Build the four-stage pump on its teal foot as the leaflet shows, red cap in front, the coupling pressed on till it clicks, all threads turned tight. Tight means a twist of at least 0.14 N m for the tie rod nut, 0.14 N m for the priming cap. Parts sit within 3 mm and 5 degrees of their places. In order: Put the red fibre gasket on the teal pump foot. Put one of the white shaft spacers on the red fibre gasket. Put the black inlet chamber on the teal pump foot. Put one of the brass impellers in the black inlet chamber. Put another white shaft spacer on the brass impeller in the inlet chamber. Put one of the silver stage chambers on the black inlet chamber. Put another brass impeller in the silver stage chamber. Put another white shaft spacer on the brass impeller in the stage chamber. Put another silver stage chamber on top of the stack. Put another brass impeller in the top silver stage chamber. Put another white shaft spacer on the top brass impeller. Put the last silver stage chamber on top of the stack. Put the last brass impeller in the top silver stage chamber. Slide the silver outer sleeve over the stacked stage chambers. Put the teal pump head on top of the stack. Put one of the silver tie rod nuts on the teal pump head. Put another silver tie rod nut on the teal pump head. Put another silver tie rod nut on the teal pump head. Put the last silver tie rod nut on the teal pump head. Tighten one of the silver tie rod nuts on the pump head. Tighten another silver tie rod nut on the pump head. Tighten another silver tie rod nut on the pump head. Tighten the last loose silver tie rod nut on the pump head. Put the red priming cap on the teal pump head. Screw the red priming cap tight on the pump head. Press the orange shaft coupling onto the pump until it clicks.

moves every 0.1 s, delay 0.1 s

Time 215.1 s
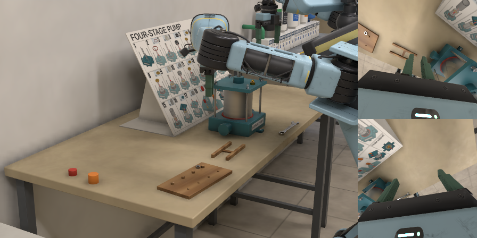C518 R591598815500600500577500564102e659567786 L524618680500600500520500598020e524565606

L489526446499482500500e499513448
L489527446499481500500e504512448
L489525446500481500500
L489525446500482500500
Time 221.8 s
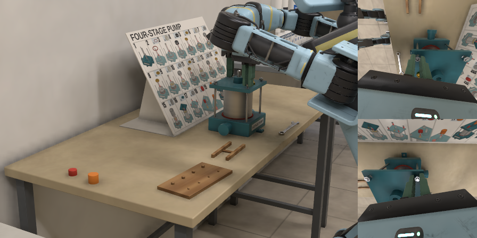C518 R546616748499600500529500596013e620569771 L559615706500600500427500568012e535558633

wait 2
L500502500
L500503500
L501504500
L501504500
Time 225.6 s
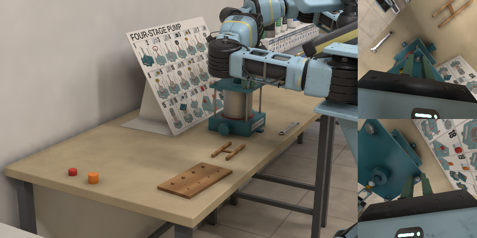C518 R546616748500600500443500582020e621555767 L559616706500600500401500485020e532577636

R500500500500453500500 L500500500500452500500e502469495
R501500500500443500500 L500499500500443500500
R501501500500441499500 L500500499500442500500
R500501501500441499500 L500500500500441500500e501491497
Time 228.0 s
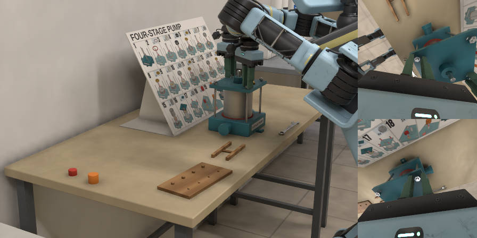C518 R546616748500600501565500576020e620569771 L559616706500600500460500592020e541545633

R500500500500477500500 L500500500500478500500
L500500500500494500500
hold
hold
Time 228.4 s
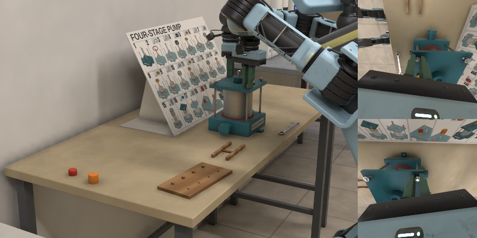C518 R546616748500600501529499596012e620570771 L559616706500600500426500567012e543542633

hold
R500500500500524500500 L500500500500524500500
R500500500500548500500e501495500 L500500500500548500500
R500500500500555500500 L500500500500555500500
R500500500501555501500 L500500500500556500500
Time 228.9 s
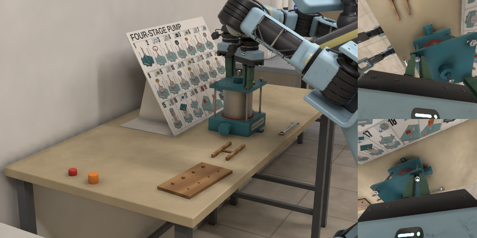C518 R546616748500600500561500579012e620570771 L559616706500600500455500589012e541545633

R500500500501556501500 L500500501500556500500
R500500500500556500500e501494499 L500500501500556500500e496509501
R500500500500557500500 L500500501500556500500
R499500500501558501500 L500500501500557500500
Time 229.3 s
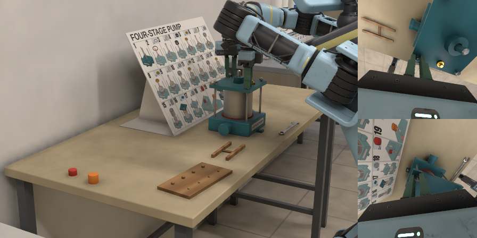C518 R546616748500600500600500495012e620568771 L559616706500600500547500588012e538550633

R499500500501558501500 L500500501500559500500
R499500500501558501500 L500500502500559500500
R499500500501559501500e501491498 L500500502500558499500
R499500500501559501500 L500500502500559499500
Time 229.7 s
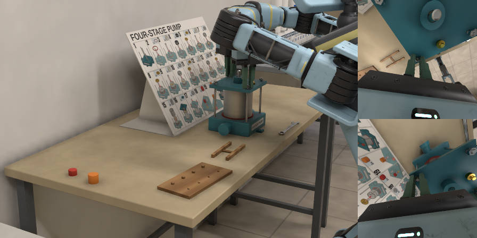C518 R547617748500600500559500419012e620566771 L559616706499600499598501519012e535556633

R499500500501558501500 L501500502501559499500
R499500501501559501500 L501500502501558499500
R499500501501559501500 L501500502500559499500
R499500501501558501500e501492497 L501500502500559499500e497507501
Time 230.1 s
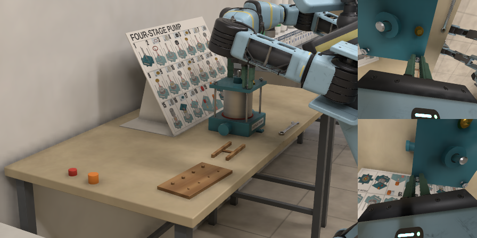C518 R547617748500600500473500404012e621563770 L559616706499600500576500435012e533562633

R499500501501558501500 L501500501500559499500
R499500501501559501500 L502500501500559499500
R499500501501559500500 L502500501500559499500
R499500501501559500500e500490496 L502500501500558499500
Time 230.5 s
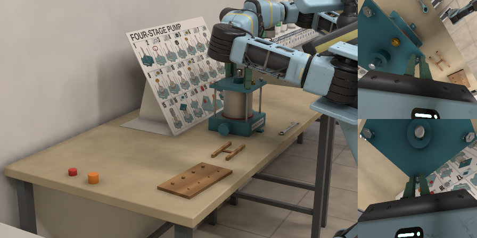C518 R547617748500600500413500450012e621560769 L558616706499600500507500400012e532566633

R499500501501559500500 L502500501500558499500
R499500501501559500500 L502500501499559499500
R500500501501558500500 L502500500499559499500
R500500501501558500510 L502500500500558499510e500504502
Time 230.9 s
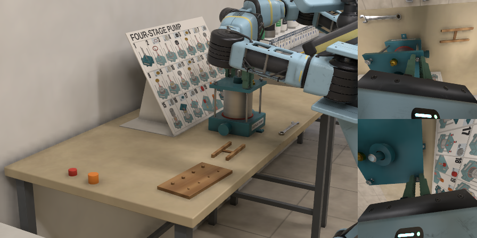C518 R546617748500600500412500547012e621557768 L559616706500600500420500441012e532570634

R500500501501541500508 L501500500500541500508
R500499501501517500500 L501500500500517500500
hold
R500500500500499500500
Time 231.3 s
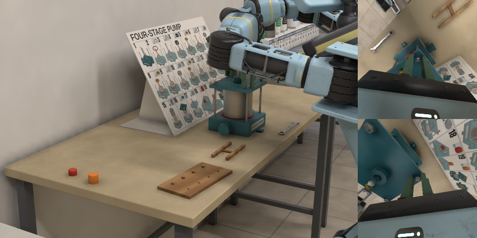C518 R546616748500600500444500583020e621555767 L559616706500600501401500485020e532571634

R500501500500482500500 L500501500499482500500
R500501500500458500500 L500500500500458500500
R500500500500444500500e499505502 L500500500500445500500
R500499500500442500500 L499500500500442500500
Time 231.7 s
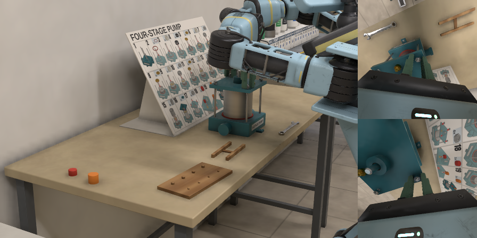C518 R546617748500600500415500553020e621556768 L559616706500600500416500446020e532570634

R500500500500442499500 L500500500500441500500e500492498
R500501500500441499500 L500500500500441500500
R500500500499441500500 L500499500500441500500
R500500500499441500500 L500500500500441500500e502490499
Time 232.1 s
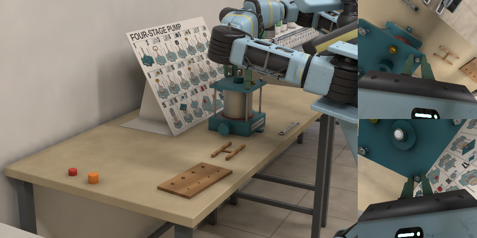C518 R546617748500600501406500466020e621559769 L559616706500600500490500401020e532567634

R500500500500442500500 L500500500500442500500
R500500500500442500500 L500499500500442501500
R500500500499441499500e501503501 L500500500500441501500
R500500500500441499500 L500500500500441500500
